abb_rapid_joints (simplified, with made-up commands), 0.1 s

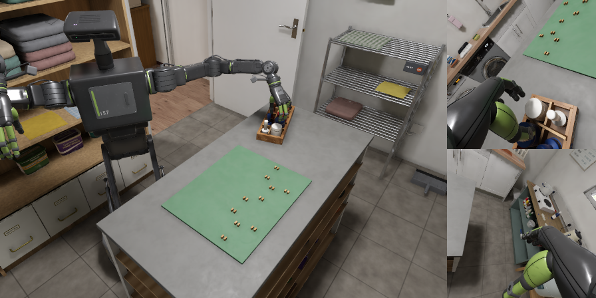R joints 125 64 -80 114 -88 97 -130, 410 -271 381, 0 0 -100, 100 0 0, 96, tips 15 -12 123, 21 106 124, 4 106 125, -13 107 122, -28 104 102. L joints 106 125 -93 80 102 -69 -40, 179 713 128, 0 1 -100, -99 -14 0, 61, tips 15 -9 125, 24 -84 126, 6 -84 126, -10 -40 66, -21 -39 60. Torso joints 423. Base. Camera 1272 53 908, -74 26 -62, 34 94 0
T_ROB_R: MoveAbsJ [124.9,63.9,-80.5,113.6,-87.7,97.4,-130.2], v10, fine, tool0;
T_ROB_R: g_MoveTo 96.0;
T_ROB_R: Set_thumb [14.9,-12.0,123.1];
T_ROB_R: Set_index [21.1,105.6,124.2];
T_ROB_R: Set_middle [3.9,106.3,125.3];
T_ROB_R: Set_ring [-12.5,106.7,121.6];
T_ROB_R: Set_little [-28.1,104.4,102.2];
T_ROB_L: MoveAbsJ [106.5,124.8,-93.1,80.1,101.6,-69.0,-39.8], v10, fine, tool0;
T_ROB_L: g_MoveTo 60.6;
T_ROB_L: Set_thumb [15.0,-8.8,124.8];
T_ROB_L: Set_index [23.9,-84.4,125.5];
T_ROB_L: Set_middle [5.9,-84.4,125.5];
T_ROB_L: Set_ring [-10.0,-40.4,65.8];
T_ROB_L: Set_little [-21.1,-39.4,59.6];
Set_torso [422.7];
Set_base [0.0,0.0,0.0];

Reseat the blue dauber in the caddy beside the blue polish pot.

T_ROB_L: MoveAbsJ [108.2,125.8,-91.3,75.8,104.9,-76.4,-51.8], v200, fine, tool0;
T_ROB_L: Set_thumb [14.9,-8.4,124.8];
T_ROB_L: Set_index [24.2,-85.2,125.5];
T_ROB_L: Set_middle [5.9,-84.4,125.6];
T_ROB_L: Set_ring [-10.0,-40.4,65.3];
T_ROB_L: Set_little [-21.7,-39.5,59.3];
